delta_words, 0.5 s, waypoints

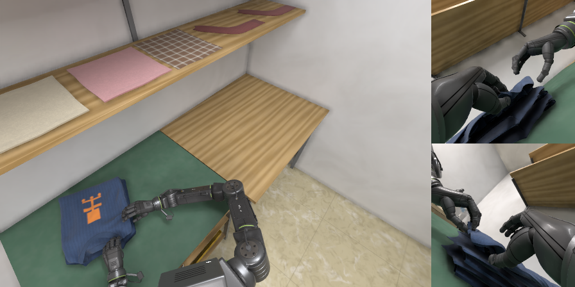R -355 909 342, -77 51 -39, -46 -86 -23, 46, tips 13 10 105, 18 68 105, 3 69 105, -11 69 102, -23 71 92. L -387 927 260, -33 49 80, 19 87 -46, 0, tips 14 -37 102, 18 -49 105, 3 -47 104, -10 -44 102, -23 -46 92. Base. Camera 1766, 2 75 66, 100 -2 0

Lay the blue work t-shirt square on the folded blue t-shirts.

R right 28 up 20 away 9 tipaway 3 cw 4 tipright 7 open 7t500496500i500504500m500504500r500504500l500503500 L right 0t501494498i499505498m500501500r500500500l500499500 B500500500
